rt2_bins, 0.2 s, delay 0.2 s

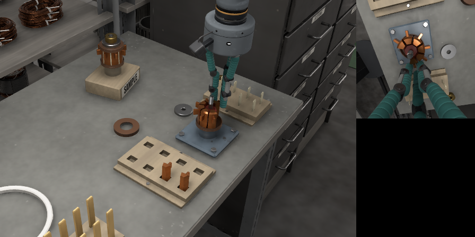R 560 67 85, 0 1 -100, 91 42 0, 13. Camera 247 849 689, 37 -69 -62, -86 -50 4

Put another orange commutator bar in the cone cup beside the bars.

0 129 137 153 128 128 128 230
